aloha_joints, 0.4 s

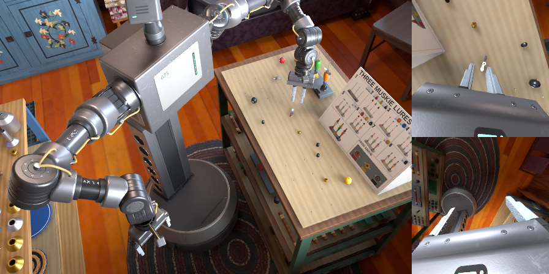R joints -41 123 21 131 -56 3 149, 366 -430 241, 0 0 -100, 0 -100 0, 110. L joints 56 83 -86 111 -47 2 -136, 364 455 96, 14 -35 -93, -93 -37 0, 27. Torso joints 806. Base. Camera 857 -604 1355, -44 41 -80, 76 64 -9
[0.980, 1.455, -1.507, 1.934, -0.824, 0.038, -2.373, 0.24, -0.708, 2.138, 0.360, 2.287, -0.980, 0.056, 2.604, 1.00, 0.806, 0.000, 0.000, 0.000]

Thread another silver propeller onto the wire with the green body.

[1.014, 1.393, -1.670, 1.913, -0.720, -0.002, -2.444, 0.24, -0.705, 2.137, 0.359, 2.290, -0.981, 0.056, 2.605, 1.00, 0.806, 0.000, 0.000, 0.000]
